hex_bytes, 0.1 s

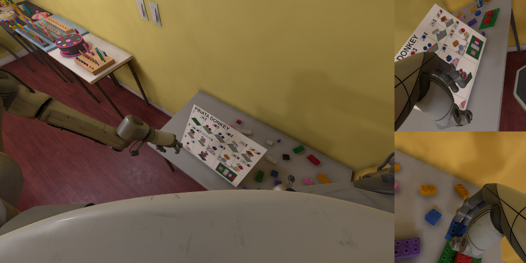R 438 758 31, 14 97 18, 78 0 -62, 25, tips 15 29 134, 26 70 136, 8 71 135, -11 47 60. L -133 653 265, 0 100 0, -100 0 -7, 42, tips 14 -22 134, 26 -80 135, 7 -80 135, -11 -43 71. Base. Camera 851, 0 87 50, 100 0 0

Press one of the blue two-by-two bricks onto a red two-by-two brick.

75D7BB8497F980282FE6A800800800800800800800800800800800800800800800800800800978800800800800800800800800800800800800800800800
